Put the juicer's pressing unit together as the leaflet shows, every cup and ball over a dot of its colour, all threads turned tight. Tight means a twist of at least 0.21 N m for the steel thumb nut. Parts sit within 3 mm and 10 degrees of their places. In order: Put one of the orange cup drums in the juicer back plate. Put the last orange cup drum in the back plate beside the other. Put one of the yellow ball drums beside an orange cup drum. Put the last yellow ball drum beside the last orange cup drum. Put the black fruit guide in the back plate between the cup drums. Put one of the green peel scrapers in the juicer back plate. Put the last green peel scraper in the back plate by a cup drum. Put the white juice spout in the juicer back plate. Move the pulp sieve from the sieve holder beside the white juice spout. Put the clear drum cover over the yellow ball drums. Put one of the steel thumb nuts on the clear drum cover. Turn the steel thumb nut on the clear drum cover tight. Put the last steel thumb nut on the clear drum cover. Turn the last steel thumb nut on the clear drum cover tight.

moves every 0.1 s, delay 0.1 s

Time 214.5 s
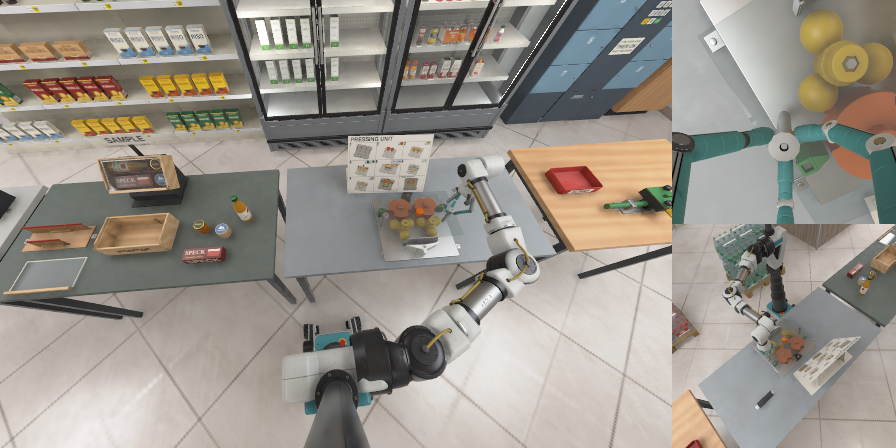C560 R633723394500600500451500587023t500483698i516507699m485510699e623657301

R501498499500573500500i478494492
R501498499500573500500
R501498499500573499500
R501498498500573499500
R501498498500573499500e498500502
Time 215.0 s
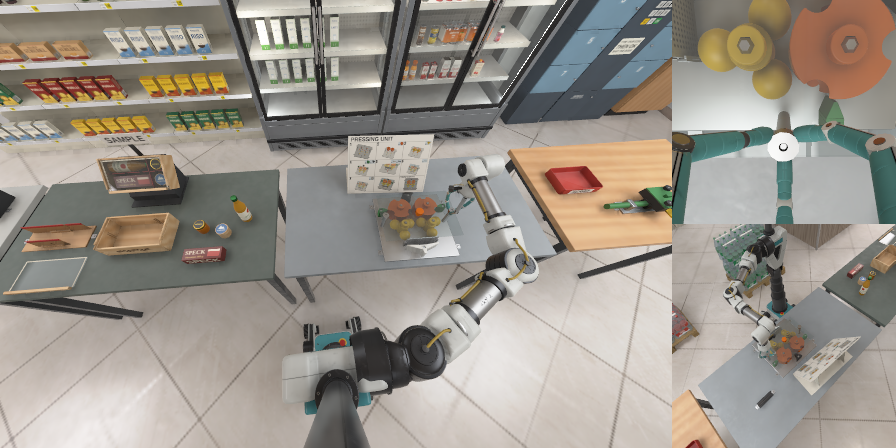C560 R634723394500600500553500585023t500482698i515508698m484510699e623658302

R501498498501573499500
R501498498501573500500
R500498497501573500500
R500498497500573500500
R500498497500573500500e498502504
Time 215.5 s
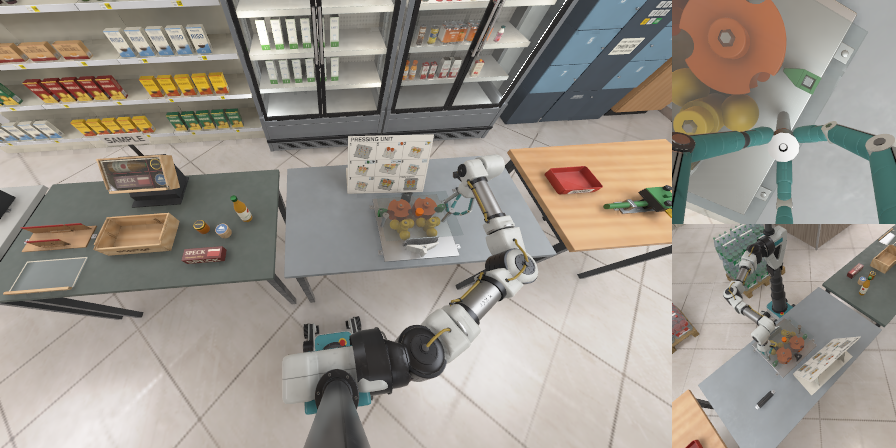C560 R634723394500600500600500493023t500483698i515508698m484510699e623658301

R499498497500573500500
R499498497500569500500i479495492
R499498498500549500500
hold
hold
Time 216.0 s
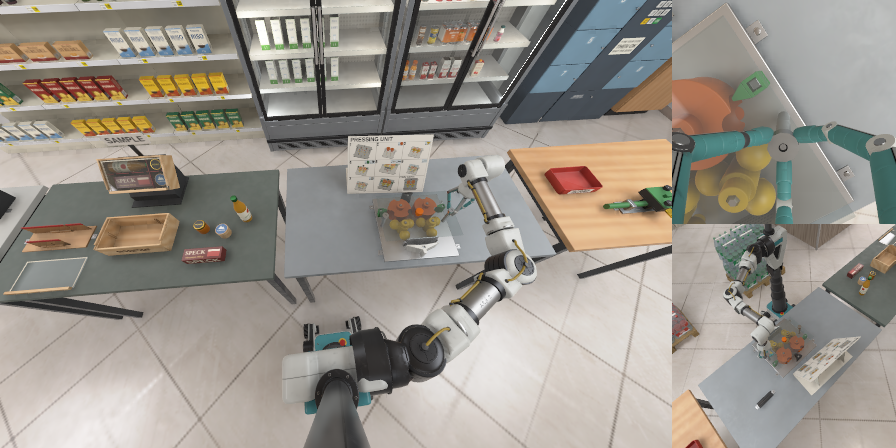C560 R634723394500600500547500412023t500483698i514508698m484510699e623659301

hold
R498498498500501499500
hold
hold
R498498498500500500500i480494493m520488492
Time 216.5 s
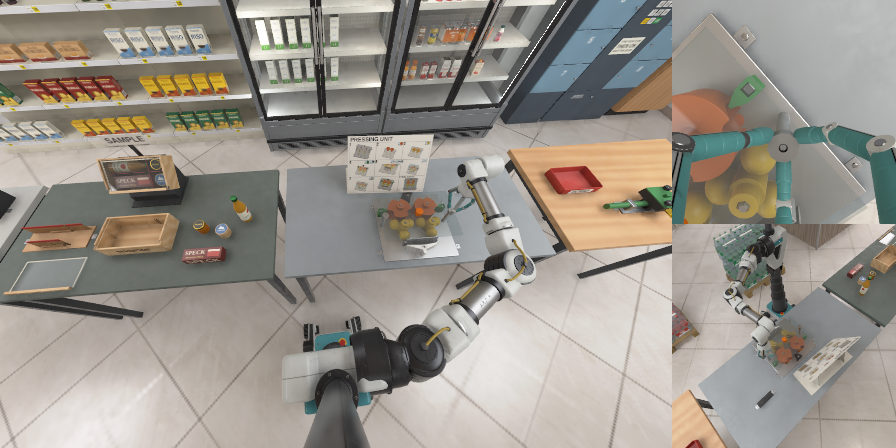C560 R634723394500600500540500408023t500483698i514509698m483509699e622660301

R498498498500501500500t500507498i490497497m510494497
R498497498500502500500t500501500i499500500m500500501
Rt500499500i501500500m499500500
R498498498500500500500t500498500i501501500m499500500
R498498498500494500500i501501499m498501499
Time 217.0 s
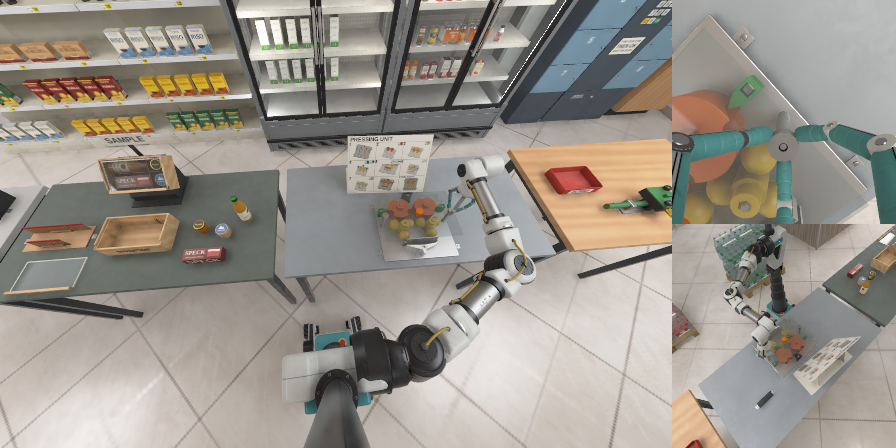C560 R634723394500600500538500408026t500481699i516509699m482511700e622660301

R499498498500486500500t500498500i501502500m498501500
R499498498500471500500t500497500i502502500m498501500e498498504
R499498498500452500500
R499498499500438500500
R499498499500430500500t500499500i502501500m499501500
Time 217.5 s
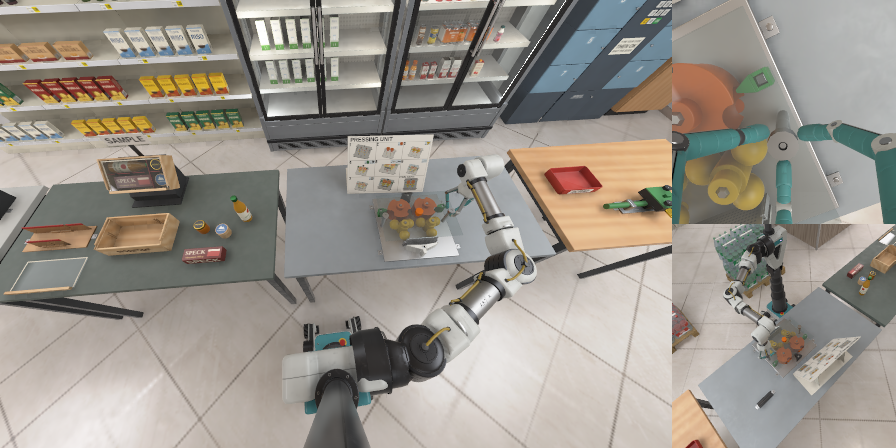C560 R634723394500600500571500430033t500477699i518511699m480511699e623659302

R499499499500428500500t500499500i502501500e498499504
R499498498500427500500t500498501i503501501
R499498498500427500500m499500500
R499498498500427500500m499500500
R499499498500427500500e499498502
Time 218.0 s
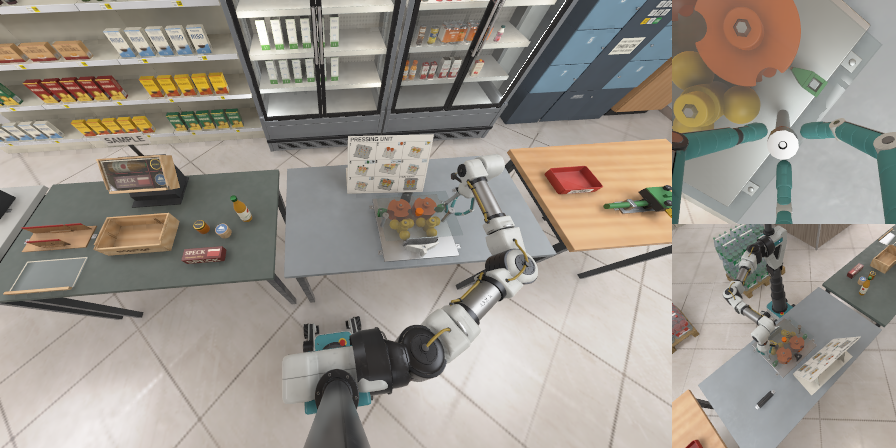C560 R634723394500600500596500529037t500475700i522513699m479512699e623658301

R499498498500427500500
R499498498500427500500
R499498499500427500500
R498499499500426500500
R498498499500426500500e497499505
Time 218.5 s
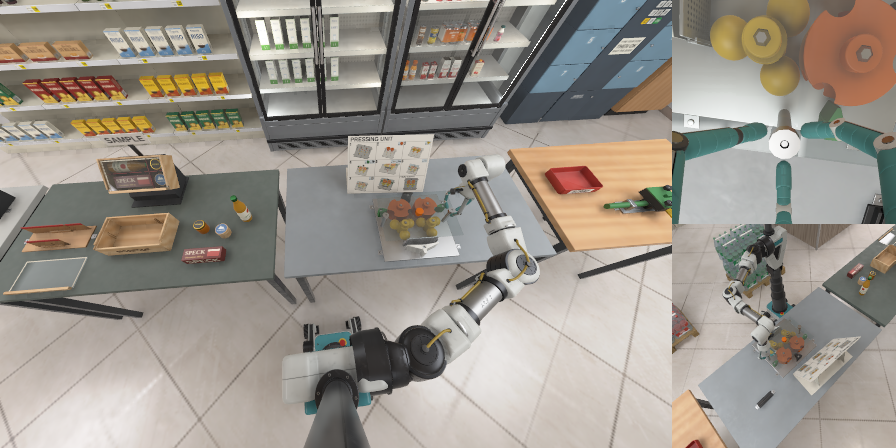C560 R634723394500600500519500598038t500475700i522513700m478512699e623658301

R499498499500427500500
R499498498500427500500
R499499498500427499500
R499498499500427499500e498499504
R499498499500427500500
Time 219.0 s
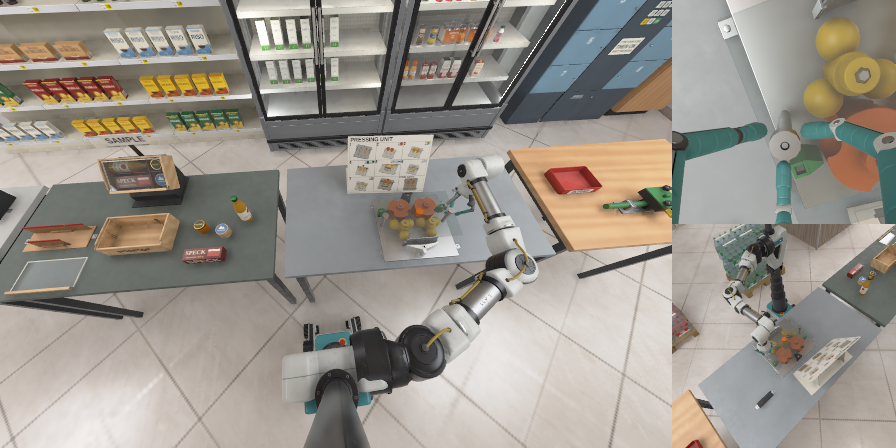C560 R634723394500600500422500562038t500475700i522513700m478512699e623658301

R499497499500427500500
R499498498500427500500
R499498498500427500500e498498503
R499499498500427500500
R498498499500427500500
